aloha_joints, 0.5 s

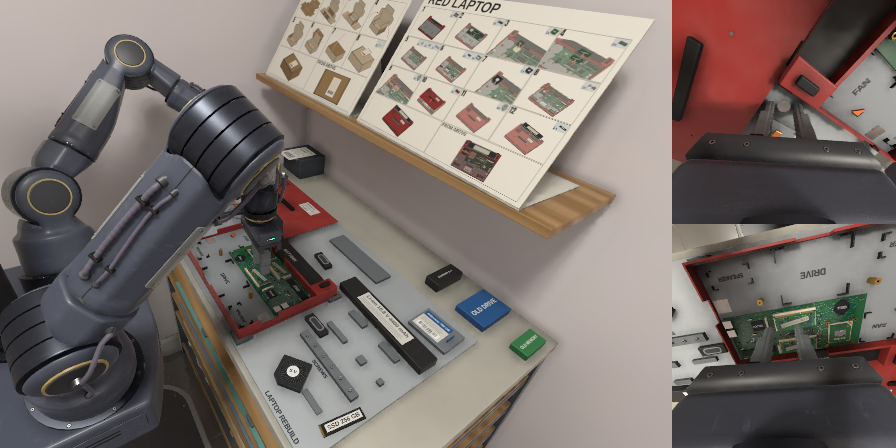R joints -4 37 29 107 -42 58 -117, 408 -52 78, 1 0 -100, 8 100 0, 30. L joints 15 43 24 92 -44 58 -28, 509 205 26, -1 0 -100, -86 -51 1, 27. Torso joints 457. Base. Camera 134 -632 620, 53 64 -55, 81 -58 10
[0.261, 0.758, 0.418, 1.608, -0.770, 1.011, -0.497, 0.25, -0.078, 0.651, 0.503, 1.871, -0.732, 1.008, -2.047, 0.28, 0.457, 0.000, 0.000, 0.000]

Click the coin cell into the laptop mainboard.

[0.269, 0.776, 0.425, 1.615, -0.802, 0.995, -0.474, 0.22, 0.138, 0.419, 0.373, 2.007, -0.636, 0.919, -1.848, 0.70, 0.457, 0.000, 0.000, 0.000]
